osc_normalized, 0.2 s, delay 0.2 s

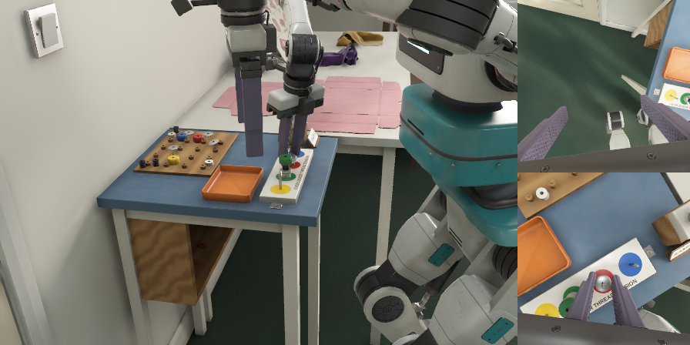R 359 -196 48, 10 -18 -98, -86 -50 0, 28. L 481 166 258, 0 0 -100, 0 -100 0, 128. Base. Camera 544 917 561, -9 -89 -45, -99 12 -4

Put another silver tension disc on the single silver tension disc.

[0.001, 0.000, -0.002, 0.000, 0.000, 0.000, 0.33, 0.000, 0.000, 0.000, 0.000, 0.000, 0.000, -1.00, 0.000, 0.000, 0.000]
